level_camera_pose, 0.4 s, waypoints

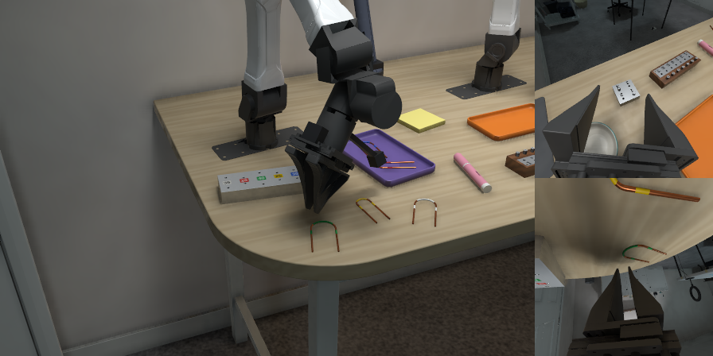R 56 535 804, -46 77 -44, 70 1 -72, 15. L 656 489 1063, -15 48 -86, -94 20 27, 75. Camera 571, -2 51 86, 100 4 0
R514634451454577456570501428015 L664622516485548414406520527075

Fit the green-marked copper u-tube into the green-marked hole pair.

R514634451454577456570500428015
